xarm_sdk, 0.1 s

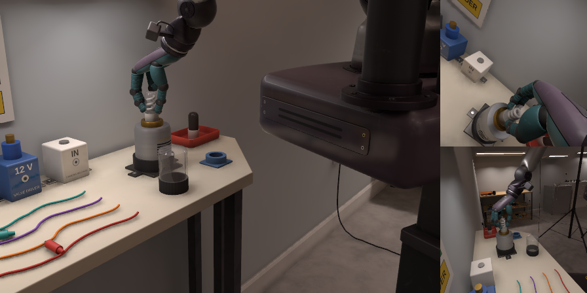R 576 146 141, 0 0 -100, 88 47 0, 19, tips 13 29 124, 23 62 124, 6 63 124, -10 43 56, -22 42 51. Camera -376 526 386, 82 -48 -31, -50 -86 0
arm.set_servo_cartesian([575.6, 145.7, 141.1, 179.9, 0.1, 118.0])
arm.set_gripper_position(164)
arm.move_thumb(13.4, 29.0, 123.9)
arm.move_index(23.4, 62.0, 123.9)
arm.move_middle(6.0, 63.3, 123.7)
arm.move_ring(-9.9, 43.1, 55.6)
arm.move_little(-21.9, 41.7, 50.8)

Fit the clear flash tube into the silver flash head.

arm.set_servo_cartesian([574.9, 145.4, 142.7, 180.0, 0.1, 118.0])
arm.set_gripper_position(30)
arm.move_thumb(16.8, 50.8, 116.7)
arm.move_index(22.2, 54.9, 121.7)
arm.move_middle(5.8, 54.2, 120.4)
arm.move_ring(-10.0, 42.5, 55.8)
arm.move_little(-21.3, 41.3, 51.0)
